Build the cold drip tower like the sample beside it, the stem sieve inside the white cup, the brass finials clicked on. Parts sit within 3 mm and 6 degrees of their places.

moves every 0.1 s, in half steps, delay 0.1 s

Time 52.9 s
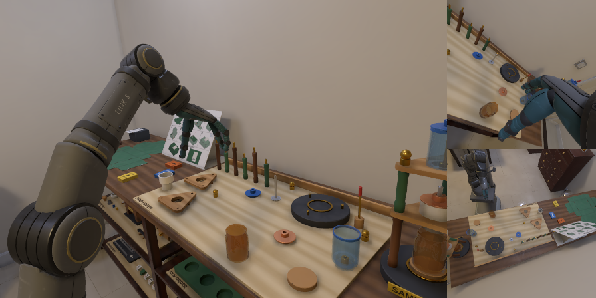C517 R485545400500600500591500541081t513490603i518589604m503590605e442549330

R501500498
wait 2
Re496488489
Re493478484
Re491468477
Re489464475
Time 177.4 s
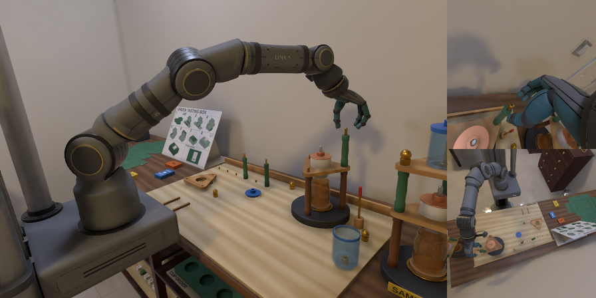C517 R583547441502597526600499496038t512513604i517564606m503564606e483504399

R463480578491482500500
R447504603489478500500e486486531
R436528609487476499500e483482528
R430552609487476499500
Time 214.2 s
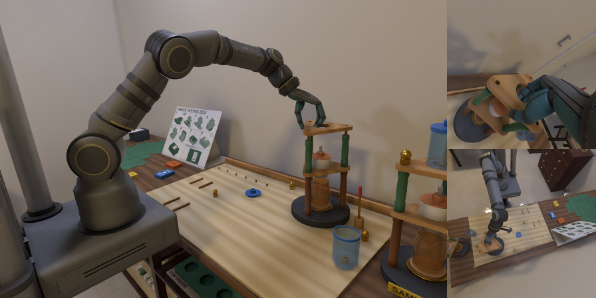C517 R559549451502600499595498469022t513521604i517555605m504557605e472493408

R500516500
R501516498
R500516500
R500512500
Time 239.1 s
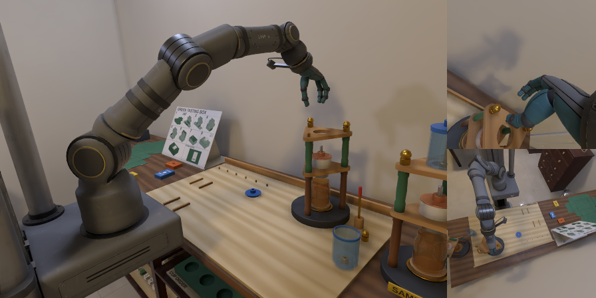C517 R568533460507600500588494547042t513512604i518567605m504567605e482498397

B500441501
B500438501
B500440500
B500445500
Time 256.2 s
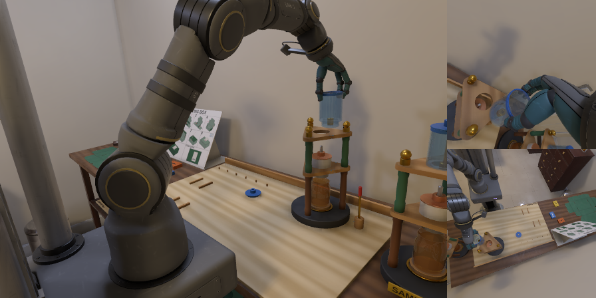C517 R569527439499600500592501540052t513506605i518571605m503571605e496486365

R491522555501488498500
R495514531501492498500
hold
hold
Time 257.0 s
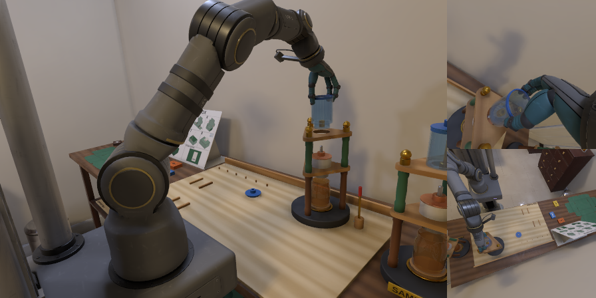C517 R567530449500600500589500546052t513506605i518571605m503571605e501490370

R501510498503500503500
R501512498503500503500
R501514498
R501514498t499515499i499492500m501494500
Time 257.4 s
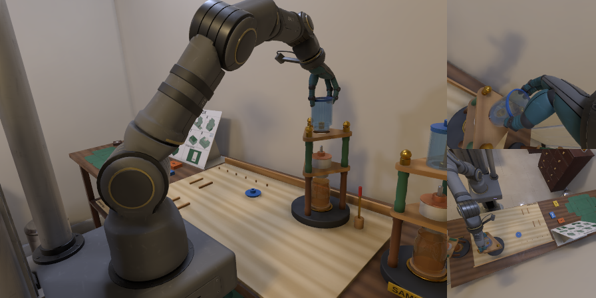C517 R567532449499600501589500546052t513506605i518571605m503571605e501490369

R501514498
R501514498
R501516498
R500516500
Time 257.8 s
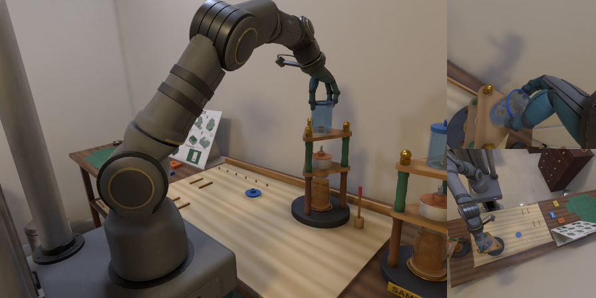C517 R567534448498600502589501546053t512506604i518571605m504571606e501490369

R500514500
R500514500t502514499
hold
hold
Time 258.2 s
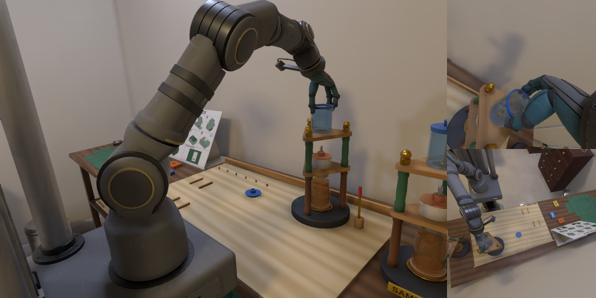C517 R567536449498600502589501546053t512506604i518571606m504571606e501490369

hold
Rt500512500i499493500m500495499
Rt500504500i500497500m500498500
R502498501t500499500i500501500m500501500
R503494499t500499500m500502500
R503478499t500499500i500502500m500502500
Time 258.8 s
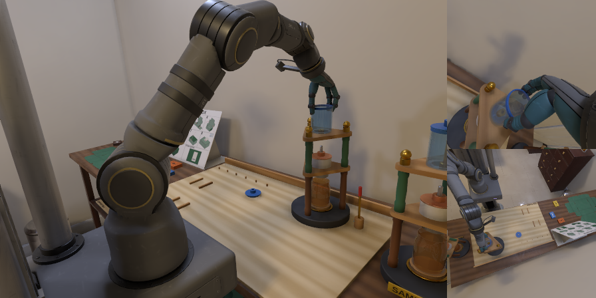C517 R567537448499600502589500546054t513504605i518571606m504571606e501490369

R501462498t500498500i500503500m500503500
R502452496t500495500i500505500m500506500
R505456489501498498500t500491500i500509500m500510500
R519472467501494498500t500494500i500508500
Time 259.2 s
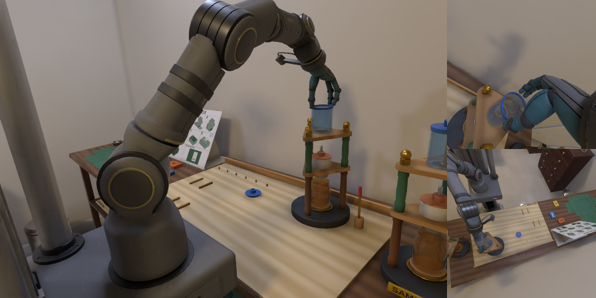C517 R567532448498600502589500546063t513500605i518576606m503577606e501490369

R537492442502492496500
R557522422502488495500
R572550414502486495500e521510439
R574580419502484495500e532522442
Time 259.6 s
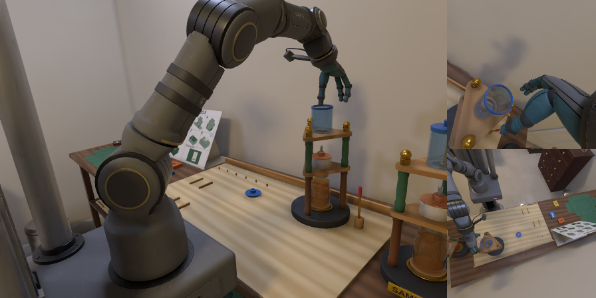C517 R573531440501600503586498551075t513496605i518583606m503583606e501489365

R570604431502484495500e538530449
R557622447502484495500e539534458
R543634458503484493500e538538464
R531640466503486493500e537540471
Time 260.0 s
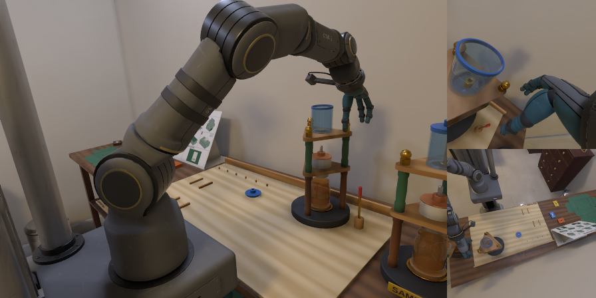C517 R583544430503600504582495557075t513496605i518583606m503583606e506493356

R524642471502486495500
R519630478502486495500
R514614482502488496500
R511588485502490496500
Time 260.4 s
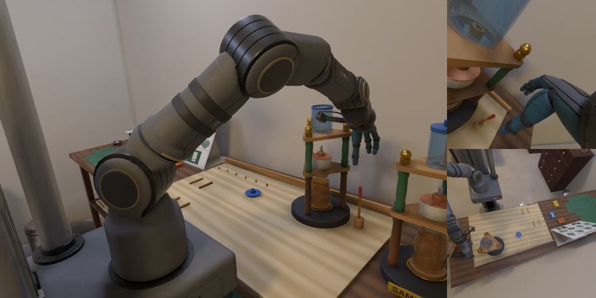C517 R588566426506600506577492563075t513496605i518583606m503583606e512499352

R507562490
R505536494501496498500
hold
hold
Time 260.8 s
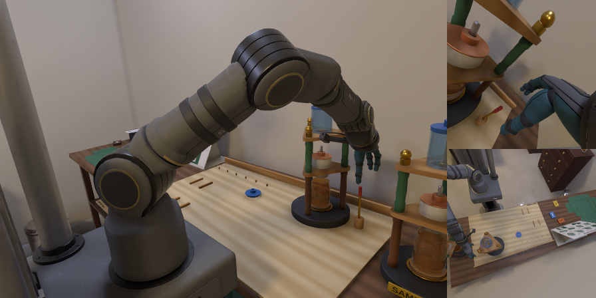C517 R589578424507600507574490567075t513496605i518583606m503583606e516504352

hold
R500500500
hold
R499502502t500503500i500498500m500498500
R496514505t500508500i500492500m500492500
R491528509t500512500i500489500m500489500
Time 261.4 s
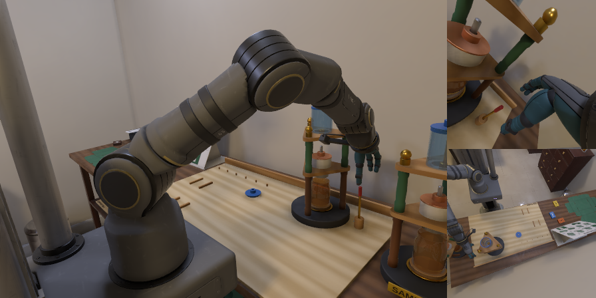C517 R590579424507600507574490567074t513496605i518583606m503583606e516504352

R487544514t500511500i500490500m500488500
R487552514t500511500i500490500m500488500
R488548512t500511500i500490500m500488500
R492540507t500510500i500489500m500488500
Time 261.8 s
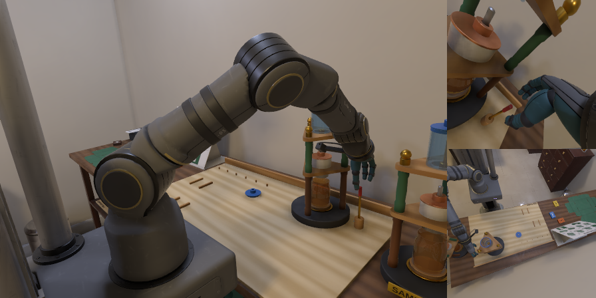C517 R588585426507600507574490567044t513511605i518568606m504567606e516505354

Rt500510500i500488500m500489500
Rt500508500i500494500m500494500
R500504500t500504500i500495500m500496500
Rt500501499i500497499m500498499
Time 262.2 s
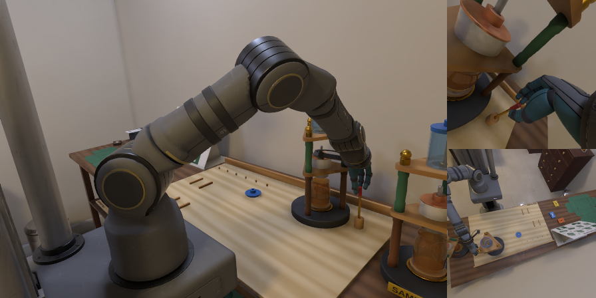C517 R587589426507600507574490567023t513521605i518557606m504556606e517506357

Rt500505499i500494499m500497499
Rt500502500i500499500m500500499
Ri500498500m500498500
R500500500t500503500i500496500m500496500
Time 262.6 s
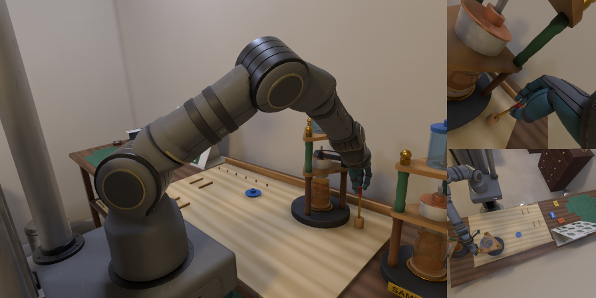C517 R587590426507600507574490567016t513525604i518553605m504554605e517506357

Rt500505500i500495500
R500502500i500495500m500496500
Rt500504500i500495500m500496500
Rt499504500i500495500m500496500
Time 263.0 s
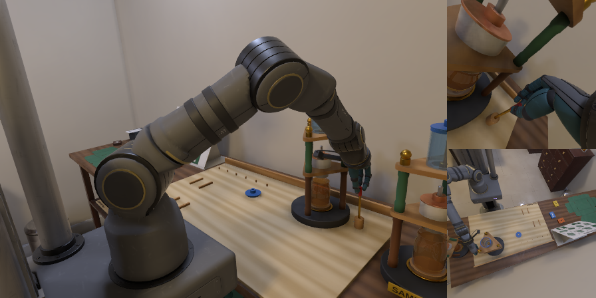C517 R587590426507600507574490567007t513529604i518548605m504549605e517506357

Rt499504500i500495500m500496500
Rt499500500m500499500
Rt500504498i500498498
Rt501504498
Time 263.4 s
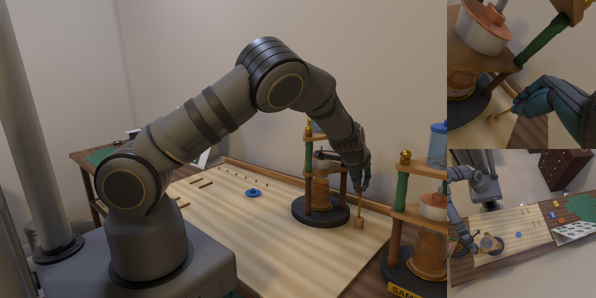C517 R587590426507600507574490567002t513530605i518543606m504547605e517506357

Rt501506498i500498499m500497499
Rt501505499i500499500
hold
Ri499498500
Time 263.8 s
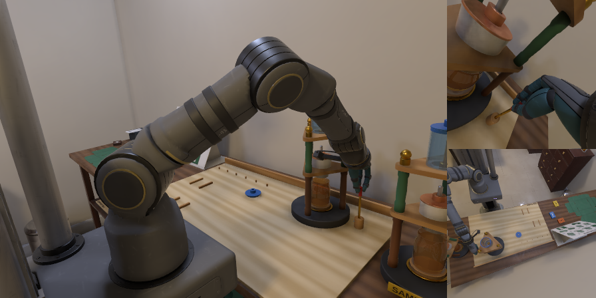C517 R587590426507600507574490567000t513532604i518543605m503547605e517506357

R501496498
R501478498
R500456500
R500428500
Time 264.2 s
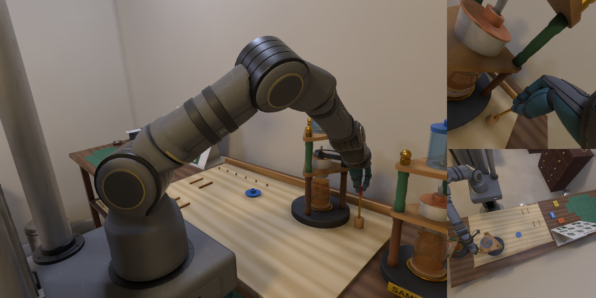C517 R587588426507600507574490567000t513532604i517543606m503547606e517506357

R500406500
R500382500e477472468
R499366502t499504499e476470470
R498354504
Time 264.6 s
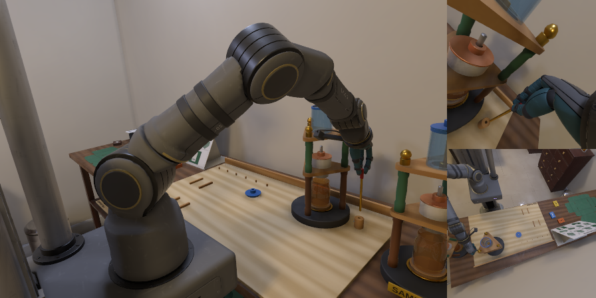C517 R587574426507599507574490567000t513532604i517543606m503547606e514502354

R495350506
R492348512
R489350515502498501500
R487350520
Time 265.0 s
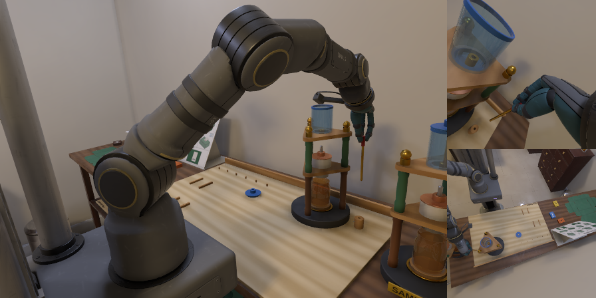C517 R586551427507599507574490567000t513532604i517543605m503547606e510497351

R483350523
R479350528e488488532
R474352528
R466356531
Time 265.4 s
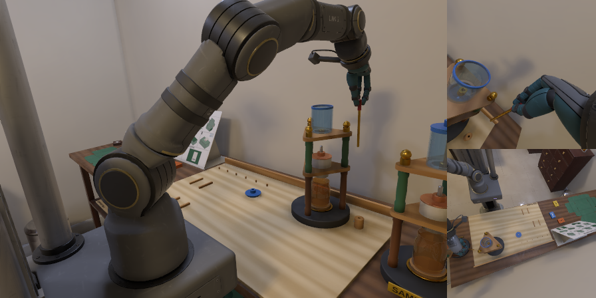C517 R584530430507599508573490567000t513532604i517543605m503547606e507493354

R458360534502500501500
R448376542
R440398550
R438434560
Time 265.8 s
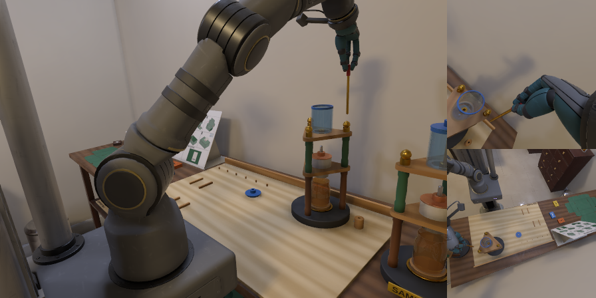C517 R577506437507599508573490567000t513532604i517543605m503547606e505492362

R443466564
R454492558
R469506545
R483508528
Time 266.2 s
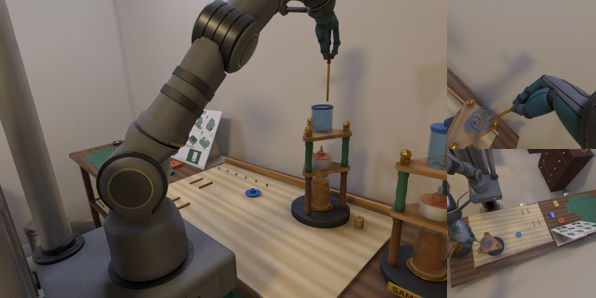C517 R568500446507599508573490567000t513532604i517542605m503547606e502491369

R492506514
hold
hold
hold
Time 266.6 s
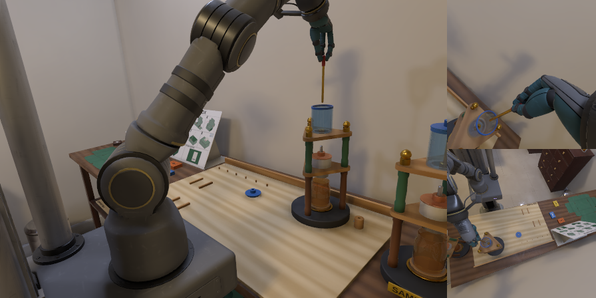C517 R567501449507599508573490567000t513532604i517542605m503547606e501490370

R501516498499500502500
R503532499
R502548501
R502556501e503496473
R500554500
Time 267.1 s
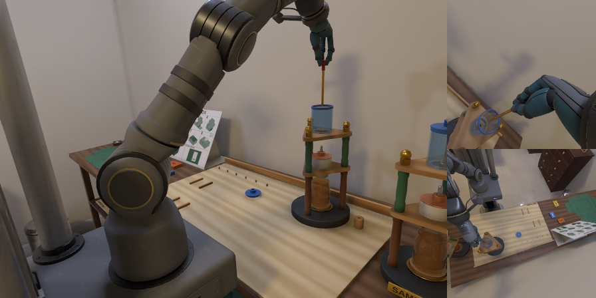C517 R567505449506599508573490567000t513532604i517542605m503547606e501490368

R501546498499500502500
R501530498
R500516500
hold
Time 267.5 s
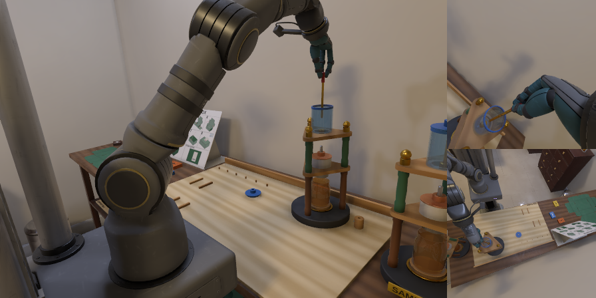C517 R567513449506600508574491567000t513532604i517542605m503547606e501489365

hold
hold
hold
R501504498
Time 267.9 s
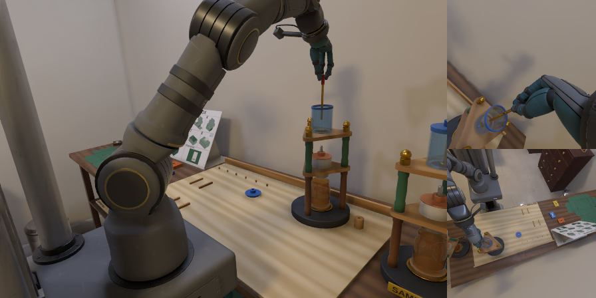C517 R567514449505600507574491567000t513532604i517542605m503547606e501489365

R503508499
R503512499
R502514501498500499500
R500516500
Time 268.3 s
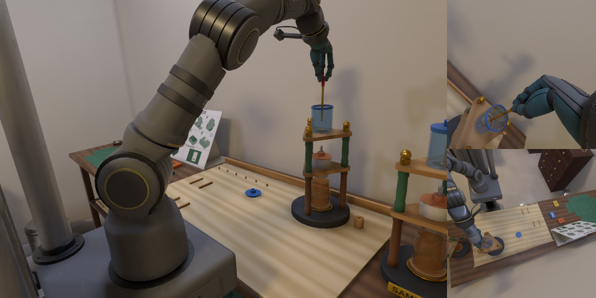C517 R567515449505600507574491567000t513532604i517542605m503547606e501489365

R500516500
R500516500
R501516498
R501514498
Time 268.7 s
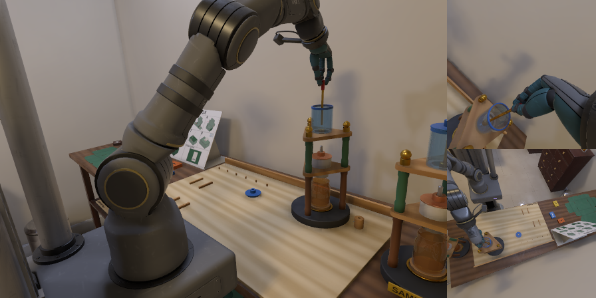C517 R567517449506600507573491567000t513532604i517542605m503547606e501489364

R501514498
R500514500
R500516500
R500516500
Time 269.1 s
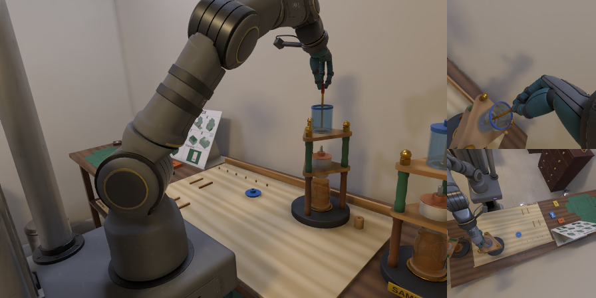C517 R567520449506600507574491567000t513532604i517542605m503547606e501489364

R501516498
R503514499
R503516499
R500516500
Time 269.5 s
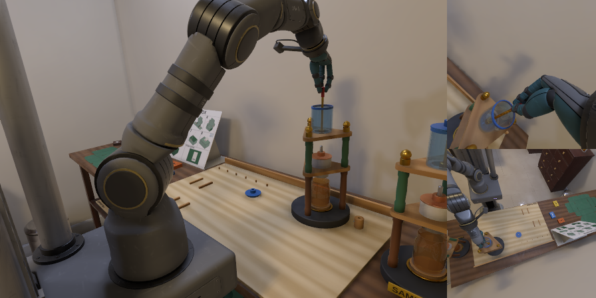C517 R567523449506600507574491567000t513532604i517542605m503547606e501489363

R500516500
R500514500
R501512498
hold
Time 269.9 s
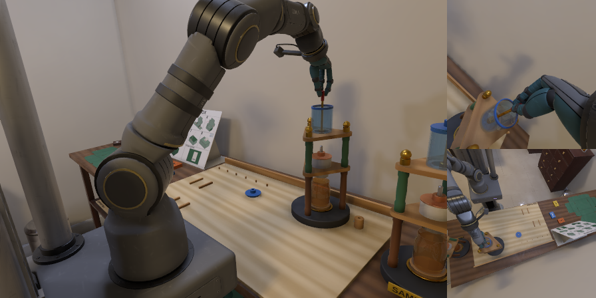C517 R567525449506600507573491567000t513532604i517542605m503547606e501489363

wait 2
R502500501t499503499i501500500
R502498501t499501500i501500500m500499500
Rt500499500i499500500m500501500
R500494500t500499500i499501500m500501500
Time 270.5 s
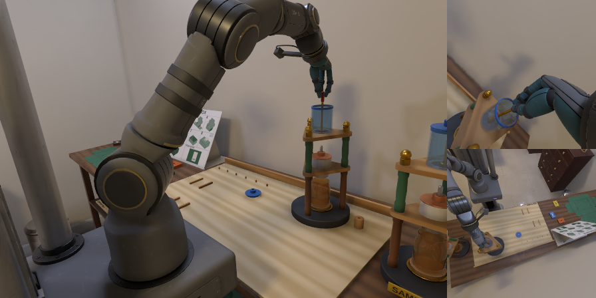C517 R567526449506600507574491567000t513532605i518542605m503547606e501489363

R499480497t500498500i500502500m500502500
R499464497t500498500i500503500m500502500
R495462502t500496500i500505500m500504500
R491472511t500491500i500513500m500508499
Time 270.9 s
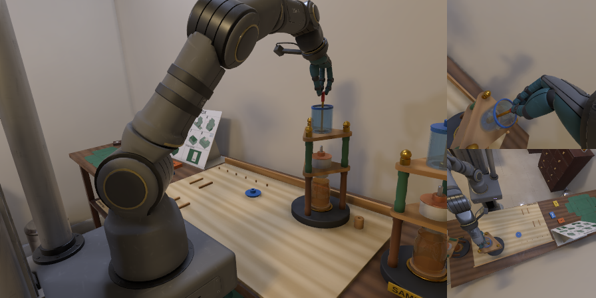C517 R567524449506600507574491567003t513530605i517543605m503549606e501489363

R475500531t500486500i500517500m500513499
R462530551499500502500t500483500i500520500m500516500
R448562571t500486500i500516500m500514500e502508534
R439584582497500503500e504512539
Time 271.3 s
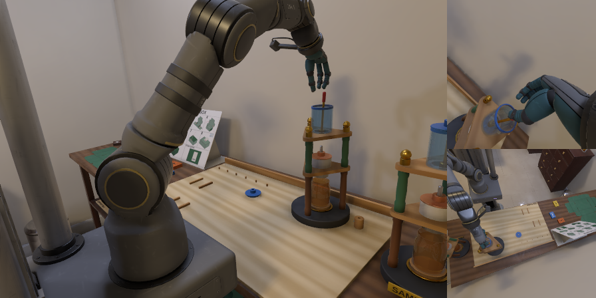C517 R565521451506600507574491567026t513520605i517557605m503559605e500489365

R435602582
R433610575497500503500
R433620566
R434624558
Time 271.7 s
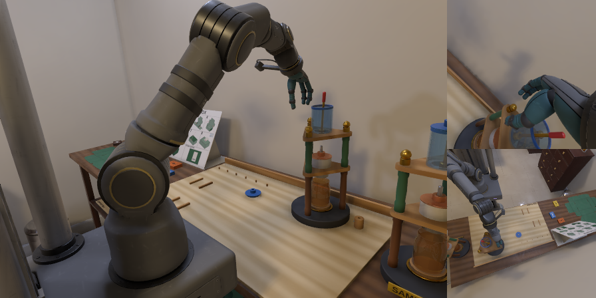C517 R555534463504600505574494567049t513509605i517570605m503570605e501490372

R435628552499500502500
R438630547497500503500e502526549
R437632542e505532553
R438634540497500503500
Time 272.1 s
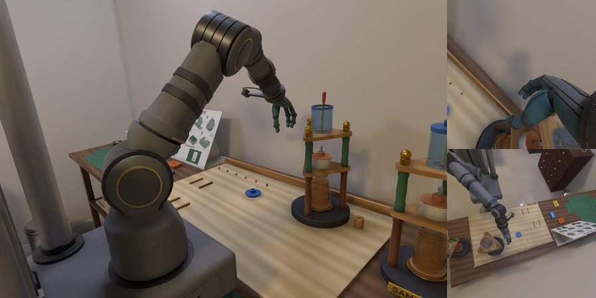C517 R544556473503600504574495567049t513508605i517570605m503571605e500493379

R436634539
R437634538
R435634537499500502500
R437632533497500503500
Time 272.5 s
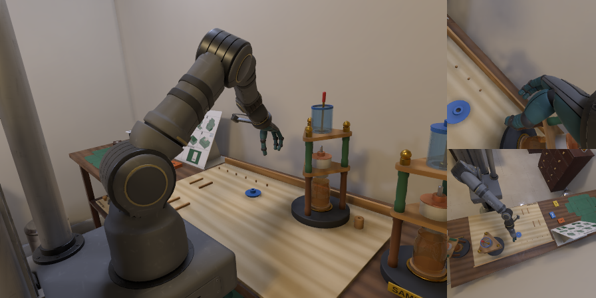C517 R535574479502600502574497567049t513508605i517570605m503571605e500499389

R441622528e495558561
R448606523
R462580516499500502500
R472558509
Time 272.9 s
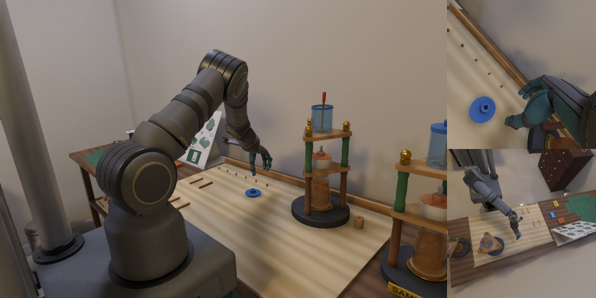C517 R524596484501600500574499567049t513508605i517570605m503571605e499508399

R484532506
hold
hold
hold
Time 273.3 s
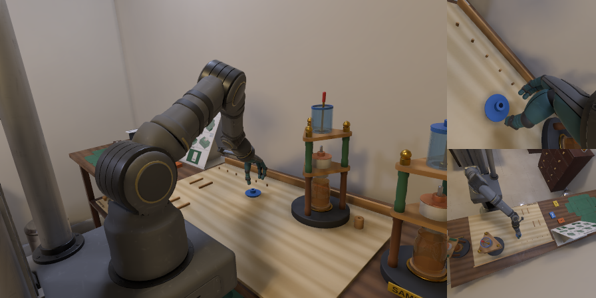C517 R520604486500600500574500567049t513508605i517570605m503571605e498512402

hold
R497510503t500505500i500495500m500495500
R495522506
R491534509t500505500i500495500m500495500
R491538511t500504500i500495500m500495500
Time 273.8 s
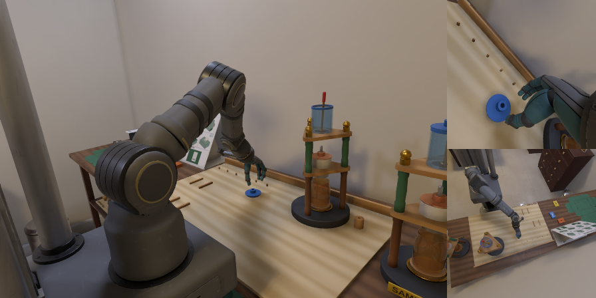C517 R520605486500600500574500567043t513511605i517567605m503567605e498513403

R491540509t500504500i500495500m500495500
R494540508t500504500i500495500m500495500
R495534506t500505500i500495500m500495500
R497528503t500505500i500495500m500495500
